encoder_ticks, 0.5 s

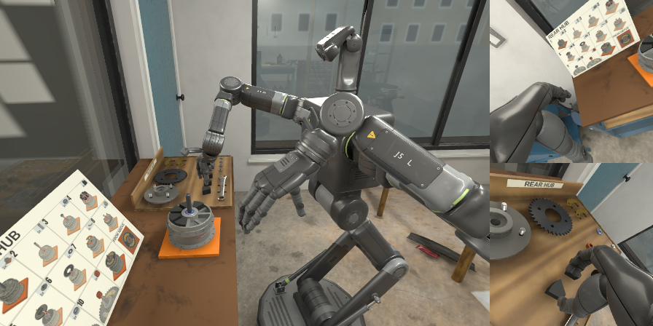R joints 108 32 -122 107 79 -96 151, 447 -231 79, 0 1 -100, 20 -98 -1, 44, tips 15 17 125, 24 76 125, 6 77 126, -10 41 66, -21 40 59. L joints 84 86 -46 125 87 -90 38, 358 363 302, 0 -1 -100, -100 0 0, 96, tips 15 12 123, 21 -106 124, 4 -106 125, -13 -107 122, -28 -104 102. Torso joints 316. Base. Camera 511 765 617, -21 -88 -43, -97 23 0
3272,2410,659,3263,2941,957,3770,44,15,17,125,24,76,125,6,77,126,-10,41,66,-21,40,59,2999,3031,1520,3474,3043,1020,2481,96,15,12,123,21,-106,124,4,-106,125,-13,-107,122,-28,-104,102,316,0,0,2048

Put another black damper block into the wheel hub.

3264,2408,656,3261,2934,961,3775,44,15,17,125,24,76,125,6,76,126,-10,41,66,-21,40,59,2999,3030,1520,3474,3042,1019,2482,96,15,12,123,21,-106,124,4,-106,125,-13,-107,122,-28,-104,102,316,0,0,2048
